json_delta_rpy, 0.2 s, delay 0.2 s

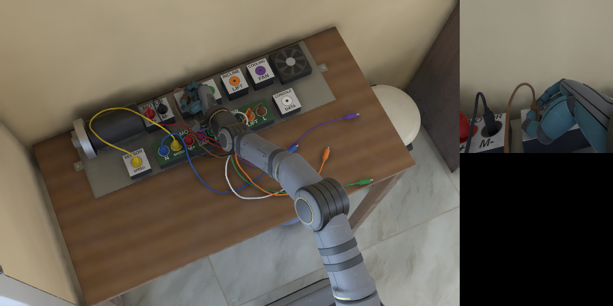R 751 115 56, 52 60 -61, 82 -54 18, 1, tips 19 29 90, 16 48 91, 6 38 53. Base. Camera 90 265 1424, 32 -13 -94, -41 -91 -1

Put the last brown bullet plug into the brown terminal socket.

{"arm": {"position": {"x": -0.6, "y": 0.6, "z": 4.5}, "rotation": {"roll": 1.6, "pitch": 1.8, "yaw": 0.0}, "grip": 0.03, "thumb": {"thumb_x": 2.0, "thumb_y": -10.1, "thumb_z": 5.0}, "index": {"index_x": -2.0, "index_y": 11.0, "index_z": 6.0}}}
